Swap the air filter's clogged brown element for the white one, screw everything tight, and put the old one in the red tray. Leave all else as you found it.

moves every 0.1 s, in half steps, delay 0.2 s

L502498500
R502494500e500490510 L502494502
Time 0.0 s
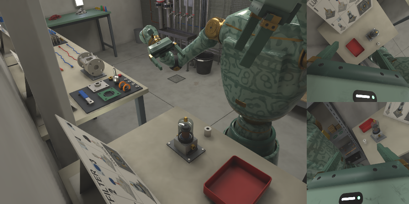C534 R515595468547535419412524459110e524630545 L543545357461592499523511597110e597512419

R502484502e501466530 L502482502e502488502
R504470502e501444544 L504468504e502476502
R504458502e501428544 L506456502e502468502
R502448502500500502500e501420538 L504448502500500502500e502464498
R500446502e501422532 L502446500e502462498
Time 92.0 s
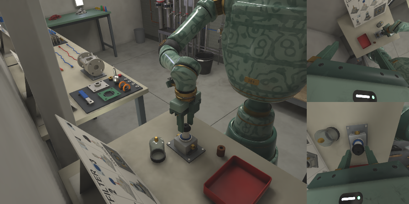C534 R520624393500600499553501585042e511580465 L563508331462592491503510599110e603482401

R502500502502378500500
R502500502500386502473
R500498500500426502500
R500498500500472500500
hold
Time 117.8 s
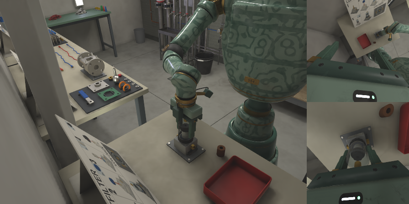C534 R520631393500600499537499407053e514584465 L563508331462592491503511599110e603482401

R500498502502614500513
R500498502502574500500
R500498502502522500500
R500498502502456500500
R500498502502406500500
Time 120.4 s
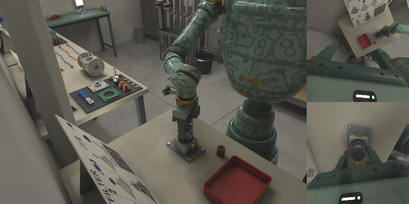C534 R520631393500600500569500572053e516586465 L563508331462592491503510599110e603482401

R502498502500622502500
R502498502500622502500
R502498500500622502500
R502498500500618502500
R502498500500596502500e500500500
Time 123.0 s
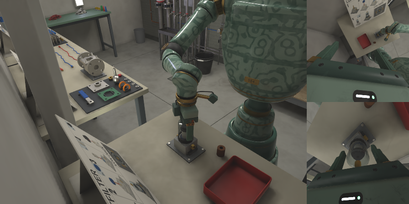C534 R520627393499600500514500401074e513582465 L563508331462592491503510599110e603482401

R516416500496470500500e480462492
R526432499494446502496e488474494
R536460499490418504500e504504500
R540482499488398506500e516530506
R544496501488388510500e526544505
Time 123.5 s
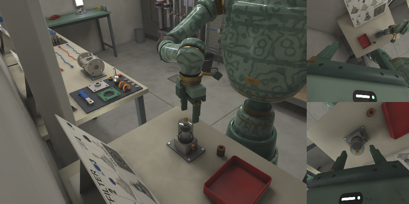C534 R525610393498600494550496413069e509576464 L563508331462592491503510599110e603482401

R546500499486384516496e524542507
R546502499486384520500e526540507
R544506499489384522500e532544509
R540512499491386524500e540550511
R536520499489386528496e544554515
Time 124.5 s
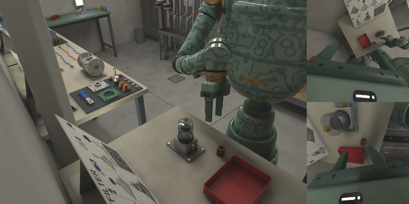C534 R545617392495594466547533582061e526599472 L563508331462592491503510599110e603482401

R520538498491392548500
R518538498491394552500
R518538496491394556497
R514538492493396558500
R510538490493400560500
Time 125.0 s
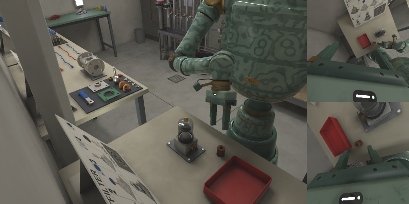C534 R550627391492587452445536575054e520598479 L563508331462592491503510599110e603482401

R506534490493414554500
R502526490495430546500
R500516492497456530500
R500508494498478514500
R500504496
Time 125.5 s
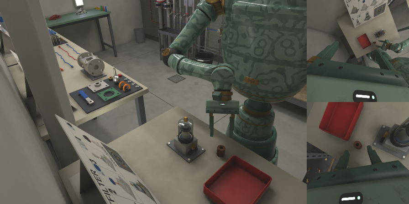C534 R551635388491581442402502517054e514593479 L563508331462592491503511599110e603482401

R500502498500498502500
hold
hold
hold
R500508496
R500518490e512510498
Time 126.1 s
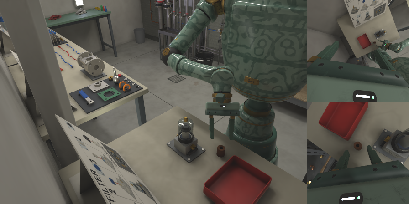C534 R551636388491581441401499514054e514592479 L563508331462592491503511599110e603482401

R500532482
R497542476
R495542474
R497536476
R498524484
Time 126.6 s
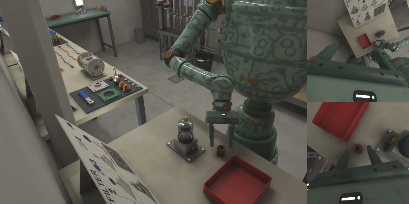C534 R551645382491581442401500514054e517595476 L563508331462592491503511599110e603482401

R500512492
hold
hold
R500498500500500500469
hold
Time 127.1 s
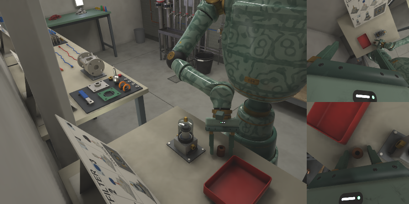C534 R551648380491581441401500514054e519595475 L563508331462592491503511599110e603482401

hold
hold
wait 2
R500490502
R502478502
R502456496
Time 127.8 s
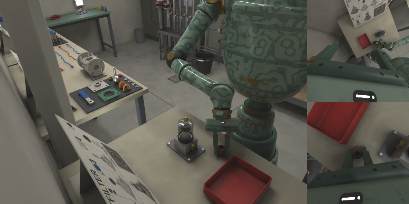C534 R550648380492581442401500514026e519595475 L563508331462592491503510599110e603482401

R504438486
R505434462500498500500
R506442436
R506458412500496498500
R506472400
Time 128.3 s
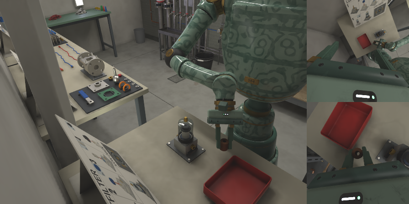C534 R551634373492581441401500513026e518590467 L563508331462592491503511599110e603482401

R505486396500498500500
R508496402498498500500
R506510422498498500500
R503518448
R499516474498498500500
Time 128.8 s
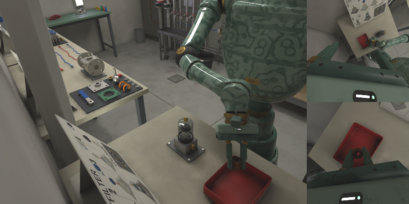C534 R553631347494581442401500511026e530582447 L563508331462592491503511599110e603482401

R500510492
R500506500
hold
R500502500
hold
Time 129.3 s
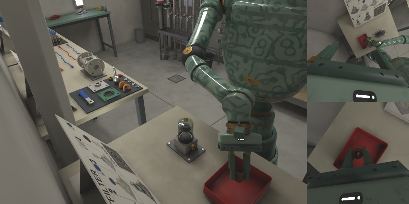C534 R553634344495581441400501510026e533581445 L563508331462592491503511599110e603482401

hold
hold
R500508502
R500520502
R502536502
R500548502
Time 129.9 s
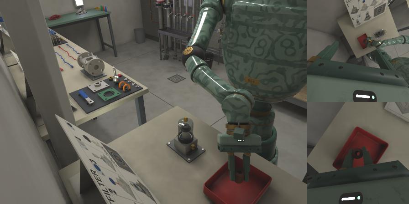C534 R553636344495581441400501510026e533582445 L563508331462592491503511599110e603482401

R500548502
R502538502
R502524502
R500512502
R500504500
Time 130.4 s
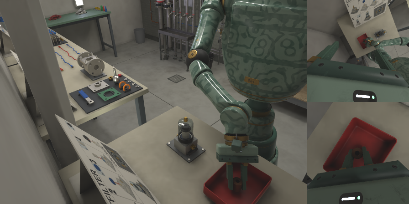C534 R553647344495581441400501510026e538585445 L563508331462592491503511599110e603482401

hold
hold
R500500500500500502520
hold
R500500500500500500500
hold
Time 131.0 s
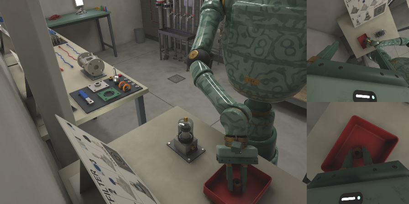C534 R553647344494580441400500510046e538585445 L563508331462592491503510599110e603482401

R500496502
R502490504
R502480508500500500504
R502462514
R500446518500500500503
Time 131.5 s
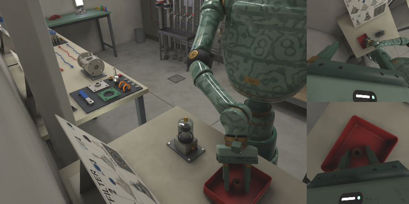C534 R553646344494581441400500510048e537585445 L563508331462592491503510599110e603482401

R502426520
R502412518502500500503
R502400516
R502394516500500500503
R504392516
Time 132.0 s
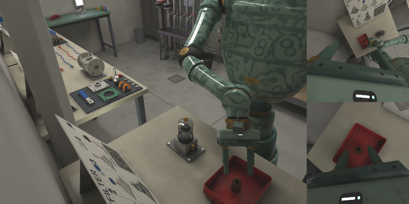C534 R553628349494581441400500510056e527581448 L563508331462592491503510599110e603482401

R502400514e480466492
R502424510e488474492
R502450506
R502474502
hold
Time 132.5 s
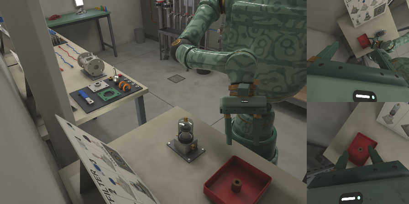C534 R554605353494580441400500510059e522573447 L563508331462592491503510599110e603482401

hold
hold
hold
hold
hold
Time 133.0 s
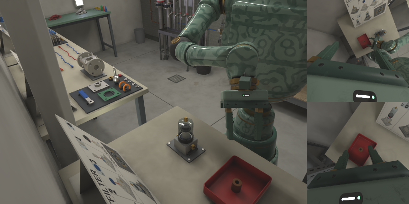C534 R554603353494581441400500510059e522572447 L563508331462592491503511599110e603482401

hold
hold
hold
hold
hold
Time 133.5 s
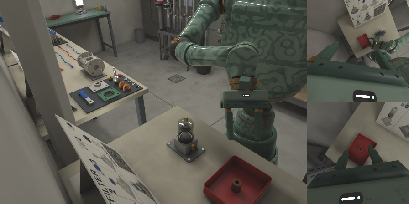C534 R554603353494581441400500510059e522572447 L563508331462592491503511599110e603482401

done
